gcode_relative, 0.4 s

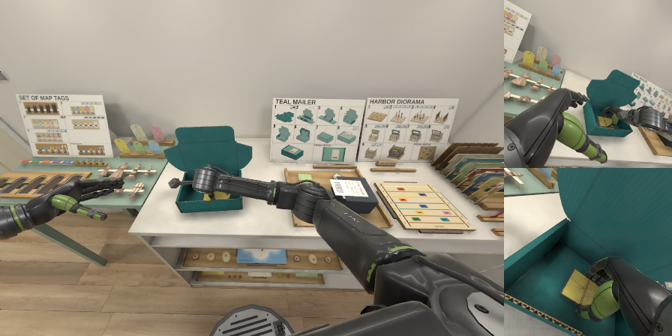R 551 38 858, 1 0 -100, 99 -15 1, 51, tips 15 11 124, 21 77 125, 4 77 125, -12 77 121, -28 73 109. L 450 291 1039, 0 -91 -42, -100 0 0, 96, tips 15 12 123, 21 -106 124, 4 -107 126, -13 -107 122, -28 -103 103. Base. Camera 103 -15 1403, 71 -16 -69, -22 -98 0

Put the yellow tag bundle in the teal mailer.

T1 G91 G1 X0.0 Y0.0 Z0.0 A0.0 B0.0 C0.0 S63.5
T1 M100 (thumb) 0.2 -23.5 1.7
T1 M100 (index) 0.1 18.0 1.3
T1 M100 (middle) -0.1 12.3 1.1
T1 M100 (ring) -0.4 9.6 0.3
T1 M100 (little) -0.1 8.7 0.0
